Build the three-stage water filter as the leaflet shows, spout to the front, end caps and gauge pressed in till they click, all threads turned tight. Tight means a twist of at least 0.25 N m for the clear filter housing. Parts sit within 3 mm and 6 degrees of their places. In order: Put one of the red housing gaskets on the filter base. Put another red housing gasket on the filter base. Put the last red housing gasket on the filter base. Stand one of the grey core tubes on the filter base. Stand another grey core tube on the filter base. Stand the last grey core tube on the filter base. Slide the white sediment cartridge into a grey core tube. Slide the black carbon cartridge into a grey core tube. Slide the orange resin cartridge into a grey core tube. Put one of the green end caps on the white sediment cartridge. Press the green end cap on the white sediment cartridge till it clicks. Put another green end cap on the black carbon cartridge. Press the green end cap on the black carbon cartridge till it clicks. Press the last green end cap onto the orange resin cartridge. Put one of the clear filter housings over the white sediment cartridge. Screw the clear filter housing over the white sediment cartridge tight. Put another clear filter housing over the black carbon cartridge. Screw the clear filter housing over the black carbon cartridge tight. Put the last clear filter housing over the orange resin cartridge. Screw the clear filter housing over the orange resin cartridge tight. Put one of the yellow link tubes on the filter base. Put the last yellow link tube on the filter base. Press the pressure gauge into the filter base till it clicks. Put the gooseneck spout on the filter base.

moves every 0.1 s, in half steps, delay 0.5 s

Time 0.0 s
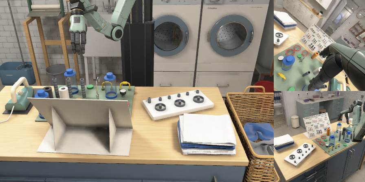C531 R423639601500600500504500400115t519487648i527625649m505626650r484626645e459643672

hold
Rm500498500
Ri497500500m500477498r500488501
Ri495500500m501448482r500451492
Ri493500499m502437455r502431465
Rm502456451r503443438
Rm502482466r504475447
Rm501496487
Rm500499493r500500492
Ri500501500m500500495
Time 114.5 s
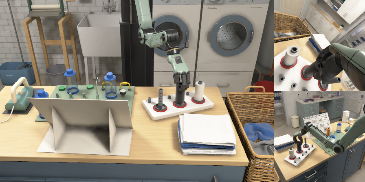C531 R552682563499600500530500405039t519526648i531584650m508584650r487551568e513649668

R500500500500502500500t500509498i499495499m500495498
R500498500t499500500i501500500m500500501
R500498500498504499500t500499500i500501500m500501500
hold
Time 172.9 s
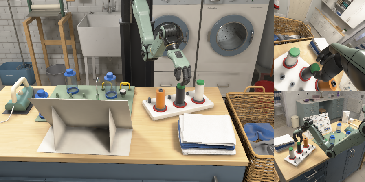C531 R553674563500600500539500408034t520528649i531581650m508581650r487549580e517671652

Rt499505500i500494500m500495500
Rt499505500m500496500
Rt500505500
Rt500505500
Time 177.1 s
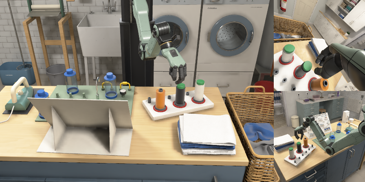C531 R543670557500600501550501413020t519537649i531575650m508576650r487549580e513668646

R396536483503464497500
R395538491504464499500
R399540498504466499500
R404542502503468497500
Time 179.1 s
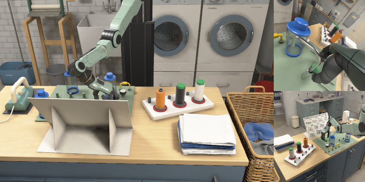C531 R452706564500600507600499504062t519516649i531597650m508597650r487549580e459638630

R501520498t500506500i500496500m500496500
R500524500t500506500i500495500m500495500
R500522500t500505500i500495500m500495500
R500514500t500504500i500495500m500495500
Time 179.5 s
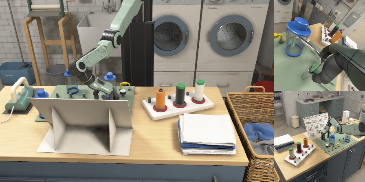C531 R452706564500600507600500504062t519516649i531597650m508597650r487549580e459639630

Rt500504500i500495500m500495500
Rt500504500i500495500
Rt500504500i500495500m500495500
Rt500504500i500495500m500495500
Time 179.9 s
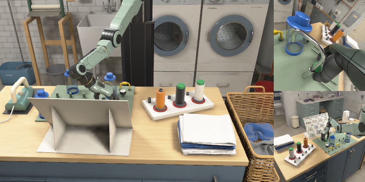C531 R452710564500600507600500504052t519521649i531593650m508592650r487549580e459638629

Rt500504500i500495500m500495500
Rt500500499i499500500m500495500
Rt500499500m500495500
Ri500501500m500495500
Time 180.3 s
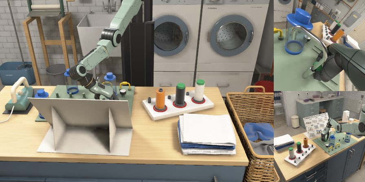C531 R452711564500600507600500504042t520526649i531586650m508588650r487549580e459637629

Rt500507499i500496499m500498499r500500499
Rt501513497i500493499m499496498r500500496
Rt501517496i499492498m499494497
R500498500r500500496
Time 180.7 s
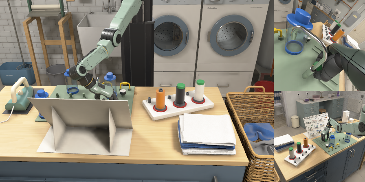C531 R452711564500600507600500504038t519527649i531584650m508584650r487549580e459637629

R505478498500502500500i499492498m500493498r500500497
R514460496498506499500r500500497
R528460493498514499500r500500497
R541468491496520499500r500501497
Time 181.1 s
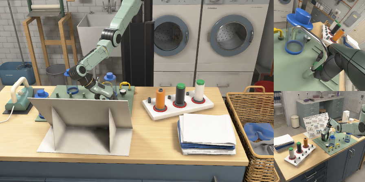C531 R452711564500600507600500504035t520529648i531583650m508583650r487549577e459637629

R550472490496524499500
R560472491495528496500r500501497
R567468490493532495500
R571464491494534494500
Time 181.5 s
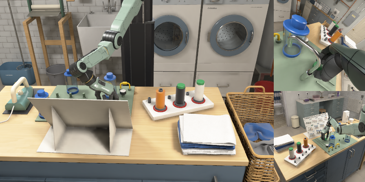C531 R454706563500600506600500500034t520530648i531583650m508583649r487549573e460641631

R575460490494534494500r499501498
R577460491496534494500
R577458491496534492500
R575458492494536492500
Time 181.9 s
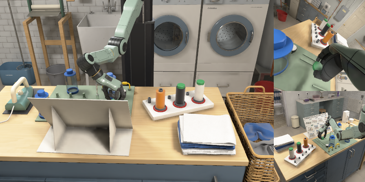C531 R466699561502600502598498481034t520530648i531583650m508583649r487550569e467653637

R574458494494536492500
R574460494496534492500
R574460494496534492500
R574460494497534490500
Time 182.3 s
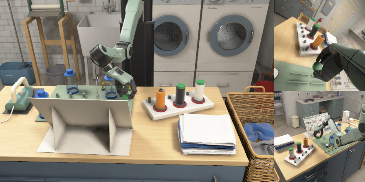C531 R482690558505600497590494456034t520530648i531583650m508583649r486551567e475664644

R574460494497534490500
R576462495497532490500
R573466496497532490500
R565482497498528493500
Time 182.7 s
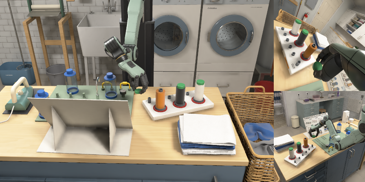C531 R499681557509599492574488434034t520530648i531583650m508583649r486551567e483670649

R551500499498522493500
R530516500499512496500
R508524501
R500518500
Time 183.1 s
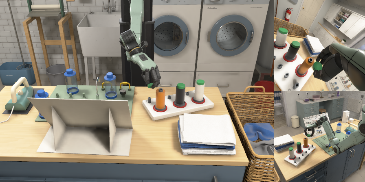C531 R515672555513598487554482418034t520530648i531583650m508583649r486551567e492673652

R500506500498500499500
R500500500
hold
hold
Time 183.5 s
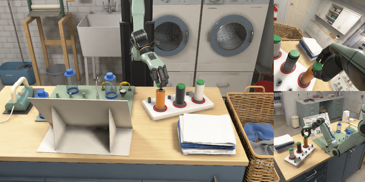C531 R525673555515598485541480411034t520530648i531583650m508583649r486551567e499676656

hold
hold
hold
hold
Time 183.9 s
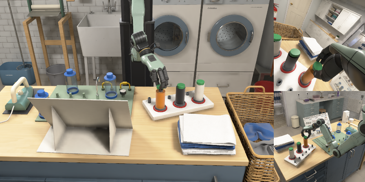C531 R524675555515598484541479411034t520530648i531583650m508583649r486551567e499677657

R499504502501500498500
R497510501499500496500
R497510501
R497508501
R501504498
R503504497
R504502495503500503500
R501504496509500505500
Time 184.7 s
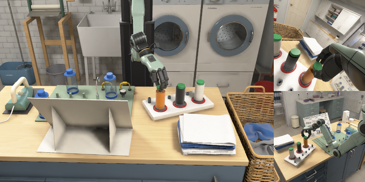C531 R524676555517597484541479411034t520530648i531583650m508583649r486551567e498677658

R502504494516500508500
R502504494522500510500
R502502494514500507500
R503500499506500502500
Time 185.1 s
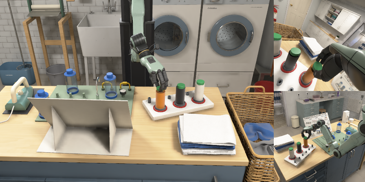C531 R524677555517597484541478411034t520530648i531583650m508583649r486551567e498678659

hold
hold
R498500499
hold
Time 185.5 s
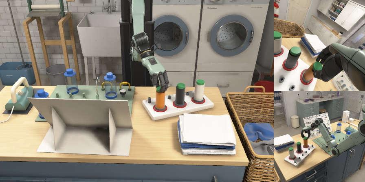C531 R524678554511599495542491410034t520530648i531583650m508583649r486551567e500674652

hold
hold
R500500500502500501500t500518496i498490498m500492498r500500501
R501502498506500502500t501528492i498484496m500487496
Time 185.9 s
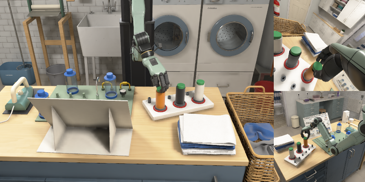C531 R525678554511599498542494409034t520530648i531583650m508583649r486551567e500673651

R501504498505500504500t502532490i498483495m500485495
R501506498505500504500t503533489i498482495
R502512501m499485494
R502520501t504533489
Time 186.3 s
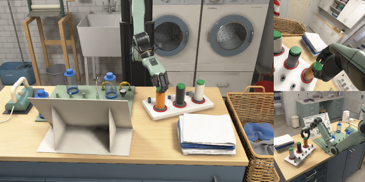C531 R525678554510599498542494409034t520530648i531583650m508583649r486551567e500673651

R500526500
R500532500
R500532500
hold
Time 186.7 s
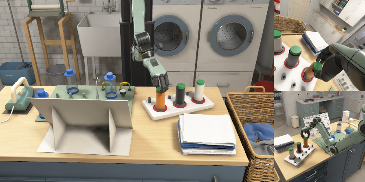C531 R525679554508600502542498409033t519530648i531582650m509582649r486551568e501671649

hold
hold
R499516502
R499508502
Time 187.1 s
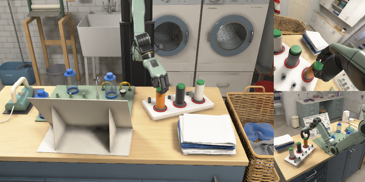C531 R525680553508600500542497409032t519530648i531581649m508581647r486551568e501672650

R500508500
hold
R499508502
hold
hold
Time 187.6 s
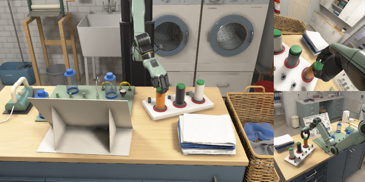C531 R525680554508600501542497409032t519530648i531581650m508581648r486551568e501672650

R499504502t502517496i499492498m500493498
R499500502502502501500t500501500i500499500m500499500
R500500500502504501500t500499500i500501500m500501500
R500500500502504501500
R500502500502504501500t500500499i500501500m500501500
R500502500500504500500i500501500m500501500
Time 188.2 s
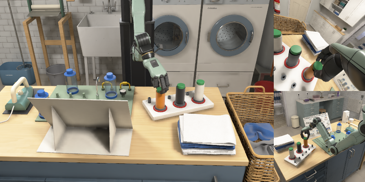C531 R525680553508600501542497409032t519530648i531581650m508581648r486551568e501672650

Rt500496500i500505500m500505500
Rt501491500i499509500m500510501r500498505
Rt501491500i499509500m500510501r501497508
Rt501495500i499505500m500506501r501498508
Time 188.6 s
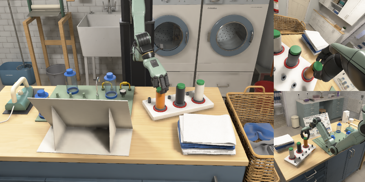C531 R525680554508600502540498408036t518528649i532583650m508583648r486551568e501672649

R500496500t500500501i500501500m500500501r500500506
R497478501t500499500i500501500m500501500r500500504
R489462500502502501500t500499500
R460464501502508501500m500501500
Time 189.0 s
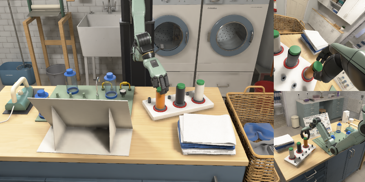C531 R525680554508600502538498408046t519523648i532589650m508589649r486550569e501672650

R427476498502514501500
R403492498502518501500
R394500499501520503500
R392502498501520503500
